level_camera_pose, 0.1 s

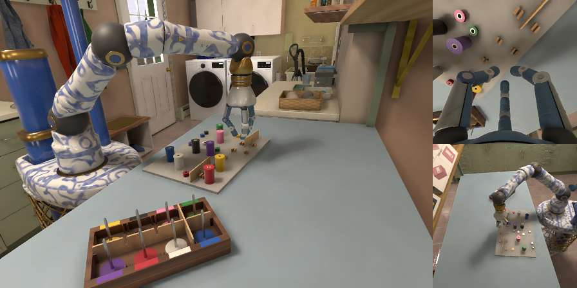R 66 269 714, -1 100 0, 93 1 -38, 24, tips 0 -20 147, 17 10 147, -17 10 147. Base. Camera 365, -2 39 92, 100 5 0
R516567428499600500593501462024t500500500i500500500m500500500 B500500500

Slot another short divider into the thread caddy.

R522568440500600500588500453024t500500499
